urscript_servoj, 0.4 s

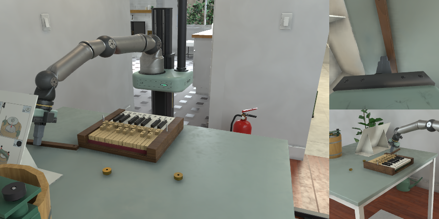R joints 13 80 19 31 -19 48 -92, 852 -98 21, 39 0 -92, -92 1 -39, 0. Torso joints 492. Base. Camera 1495 648 464, -87 -34 -34, -36 93 0
servoj([0.2190, 1.4008, 0.3385, 0.5348, -0.3389, 0.8358, -1.6099])
rq_move(255)
set_torso([0.492])
set_base([0.000, 0.000, 0.0000])

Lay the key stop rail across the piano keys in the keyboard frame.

servoj([0.2155, 1.3986, 0.3371, 0.5128, -0.3337, 0.9249, -1.6145])
